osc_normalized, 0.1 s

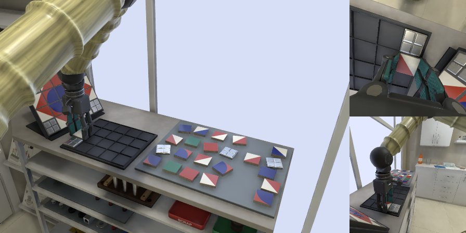R 777 -120 32, 0 0 -100, 31 95 0, 48. Camera -93 -598 630, 86 13 -50, 15 -99 1

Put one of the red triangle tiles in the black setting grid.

[0.000, -0.001, -0.008, 0.000, 0.000, 0.000, 0.26]
